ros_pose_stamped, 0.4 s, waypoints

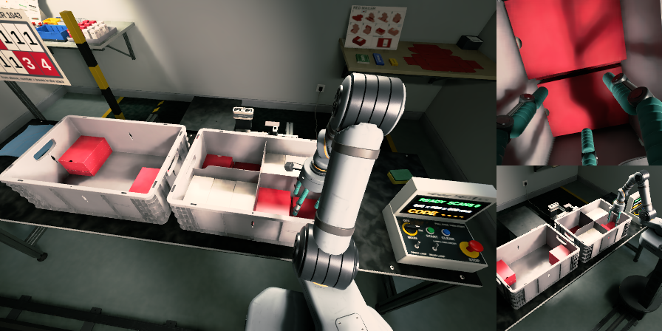R 483 64 169, -1 8 -100, 86 51 4, 88. Base. Head 10 49. Camera 17 182 871, 65 12 -75, 17 -98 0
pose: {position: {x: 0.4828, y: 0.0637, z: 0.1686}, orientation: {x: -0.495, y: -0.868, z: -0.034, w: 0.023}}
gripper: {position: 0.0877}
base: {forward: 0.0000, left: 0.0000, turn_left: 0.000}
head: {pan: 0.175, tilt: 0.848}

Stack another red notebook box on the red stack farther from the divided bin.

pose: {position: {x: 0.4827, y: 0.0688, z: 0.1055}, orientation: {x: -0.494, y: -0.869, z: 0.000, w: -0.002}}
gripper: {position: 0.0746}
base: {forward: 0.0000, left: 0.0001, turn_left: 0.000}
